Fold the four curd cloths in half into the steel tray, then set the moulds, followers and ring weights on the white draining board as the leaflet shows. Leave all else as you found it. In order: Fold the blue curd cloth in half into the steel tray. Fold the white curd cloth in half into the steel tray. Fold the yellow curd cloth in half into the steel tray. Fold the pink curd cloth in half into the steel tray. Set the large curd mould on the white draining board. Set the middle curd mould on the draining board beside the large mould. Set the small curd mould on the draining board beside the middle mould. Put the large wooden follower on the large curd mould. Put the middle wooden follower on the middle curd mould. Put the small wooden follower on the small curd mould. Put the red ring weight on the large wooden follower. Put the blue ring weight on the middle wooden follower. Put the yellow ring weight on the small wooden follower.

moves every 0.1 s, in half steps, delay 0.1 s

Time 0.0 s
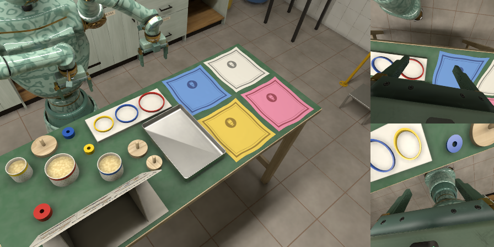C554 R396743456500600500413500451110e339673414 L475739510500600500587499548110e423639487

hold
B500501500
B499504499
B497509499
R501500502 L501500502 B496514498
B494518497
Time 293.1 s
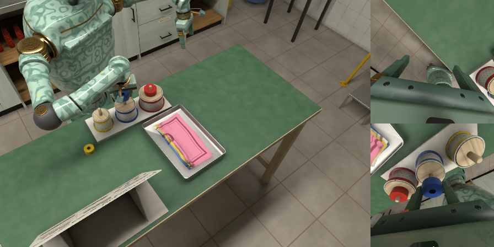C554 R446740454491596528404500471050e395704395 L515736546516599495467500406110e488705614

R500498500
R499502502502502499500
R499506502
R498506501
R500506500
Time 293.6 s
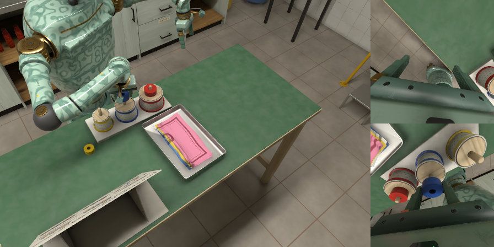C554 R446741454492595529404500472050e395705394 L515736546516599495467500406110e488705614

R498506501
R498506501
R498506501
R500508500
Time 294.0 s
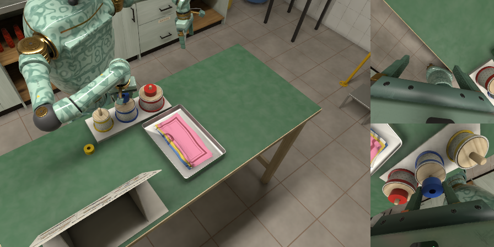C554 R446743454492595529404500472050e395706394 L515736546516599495467500406110e488705614

R500508500
R498508501
R498510501
R498510501
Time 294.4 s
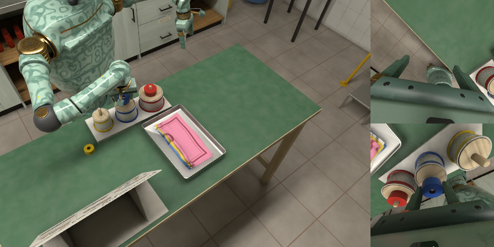C554 R446745454492595529404500472050e394706394 L515736546516599495467500406110e488705614

R498510501
R498508501
R498508501
R500508500
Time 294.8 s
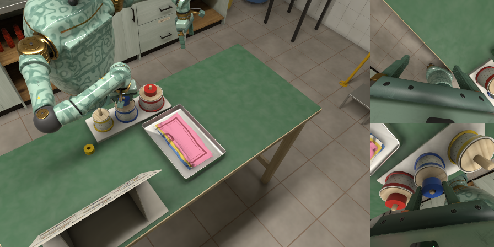C554 R446747454492595529404500472050e394708394 L515736546516599495467500406110e488705614

R500510500
R500510500
R498508501
R498506501
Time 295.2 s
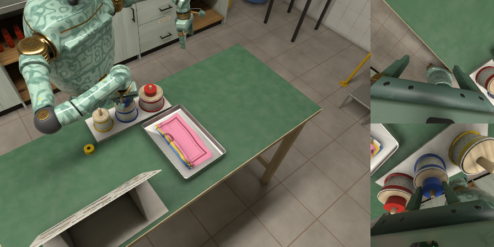C554 R446750454492595529404500472050e394709395 L515736546516599495467500406110e488705614

R498504501
R498504501
R498504501
R498498501
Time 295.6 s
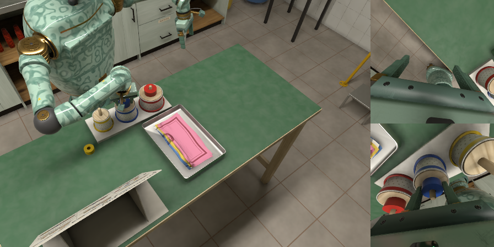C554 R446751454492595529404500472050e393710395 L515736546516599495467500406110e488705614

hold
hold
R500498500
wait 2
R498500501500500500512
hold
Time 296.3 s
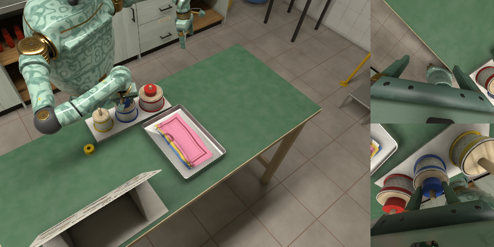C554 R446751454492595529404500472050e394710395 L515736546516599495467500406110e488705614

hold
R500498500
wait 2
R500490500
R499478498498500499500
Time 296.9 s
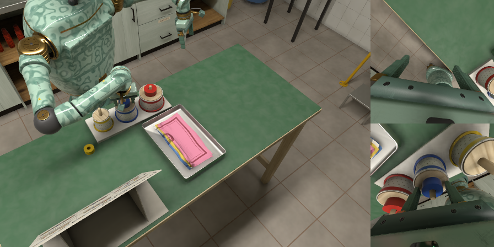C554 R446751454492595529404500472062e394710395 L515736546516599495467500406110e488705614

R500470494
R501470489498498499500
R506468478496498499500
R507468467496500499500
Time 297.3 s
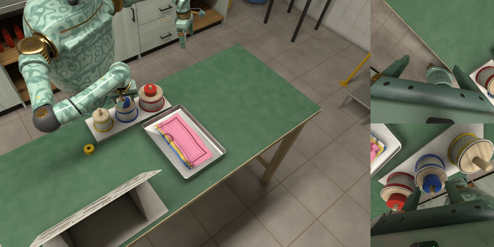C554 R446745452493596527404501471062e394705394 L515736546516599495467500406110e488705614

R505478459496500499500
R500492456493500498500
R492500448491500498500
R482504443491500498500
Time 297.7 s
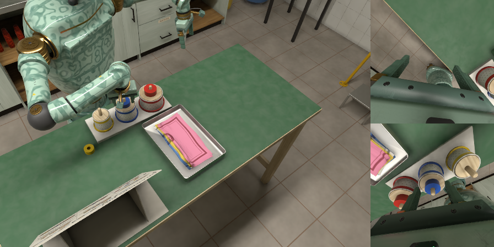C554 R447741445493597524404500471062e391702393 L515736546516599495467500406110e488705614

R472508435491500496500
R465512435491500496500
R460512438489500497500
R457514443489500499500
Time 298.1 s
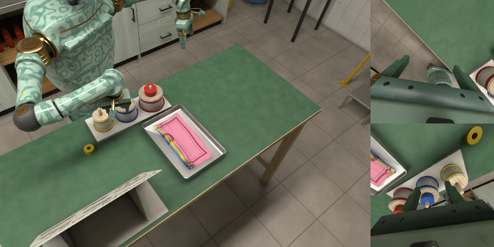C554 R442743432496598517404501471062e381700389 L515736546516599495467500406110e488705615

R455518448491500498500
R454522455491500498500
R453526457491500498500
R451528459491500498500
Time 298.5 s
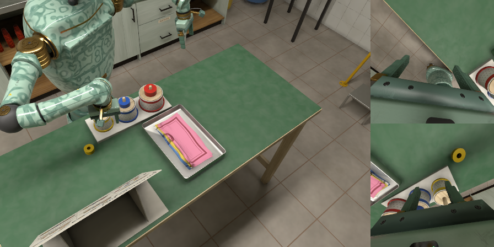C554 R433747421497599511404500471062e368699388 L515736546516599495467500406110e488705615

R452532461491500498500
R453534465491500498500
R458532470493500498500
R462532475493500498500
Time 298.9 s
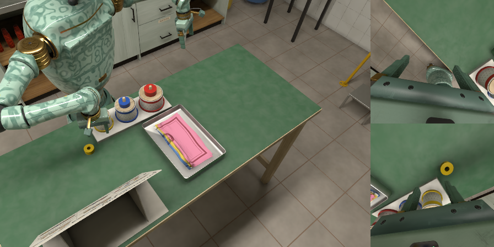C554 R422755412499600504404500471062e352701388 L515736546516599495467500406110e488705615

R467530480
R470530483496500499500
R473528487
R477526492
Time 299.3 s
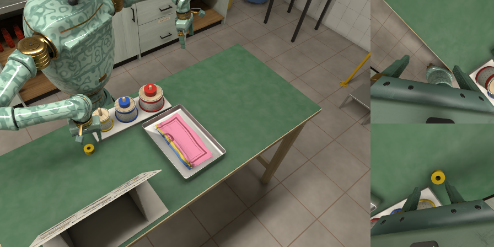C554 R416760408500600501404500471062e346701390 L515736546516599495467500406110e488705615

R482522495498500501500
R484518496
R491510496
R496504499
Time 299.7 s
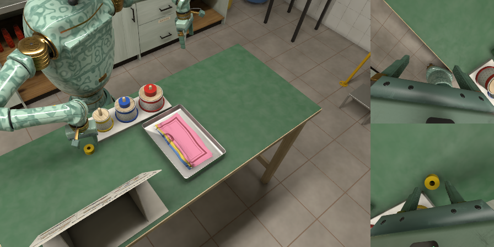C554 R412765406500600500404500471062e342701391 L515736546516599495467500406110e488705614

hold
hold
R500504500
R500512500500500500497
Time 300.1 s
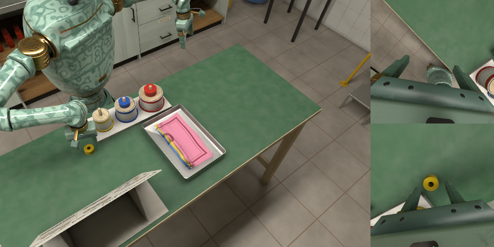C554 R412766406500600500404500471062e342702391 L515736546516599495467500406110e488705614

R502518499
R502522499499500498495
R502524501
R502524501500500500500
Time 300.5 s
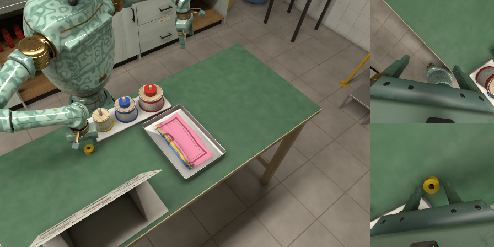C554 R412770406500600500404500471056e342702391 L515736546516599495467500406110e488705614

R502520499
R502514499
R500508500
R500502500500500500497
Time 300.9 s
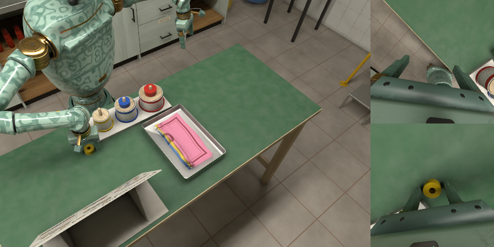C554 R413774406500600500404500471056e344704390 L515736546516599495467500406110e488705614

R500500500502500499497
R500498500
hold
hold
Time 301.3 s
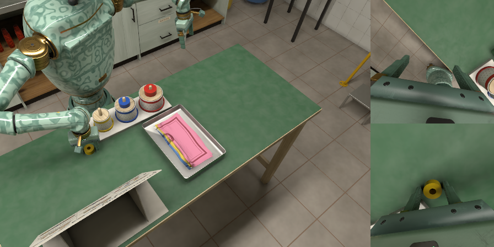C554 R413775406500600501404500471053e344704390 L515736546516599495467500406110e488705614

hold
R498500501498500501486
hold
hold
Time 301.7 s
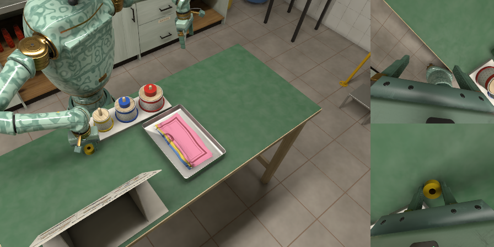C554 R413774406500600500404500471041e344704390 L515736546516599495467500406110e488705614

hold
R501500502500500500490
R501498502500500500490
R500500500500500500490
hold
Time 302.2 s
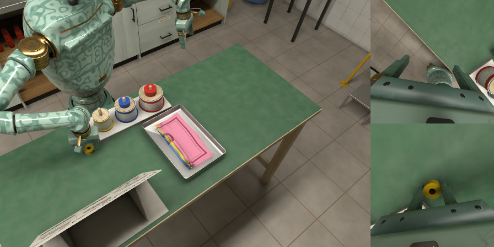C554 R413774406500600500404500471041e344704390 L515736546516599495467500406110e488705614

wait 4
R500490500
R501482502
R501474504
R499470504
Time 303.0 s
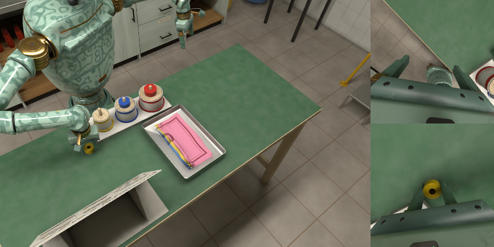C554 R413772406500600500404500471041e344704390 L515736545516599495467500406110e488705615

R502464506502502499500
R504462507
R505458509500500500500
R507456510
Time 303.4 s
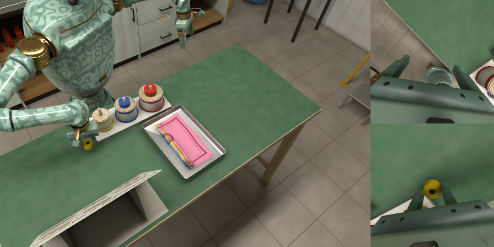C554 R413765407500600500404501472041e343702390 L515736546516599495467500406110e488705614

R511452516
R512452520
R512452522
R513452523
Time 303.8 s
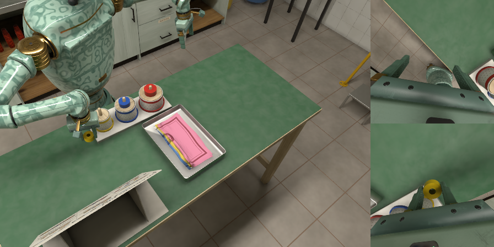C554 R416755411500600500404500472041e345700390 L515736546516599495467500406110e488705614

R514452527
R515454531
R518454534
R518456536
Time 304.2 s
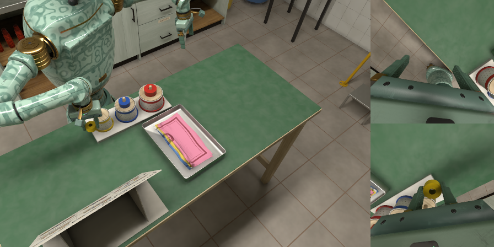C554 R419745417500600500404500472041e351699389 L515736546516599495467500406110e488705614

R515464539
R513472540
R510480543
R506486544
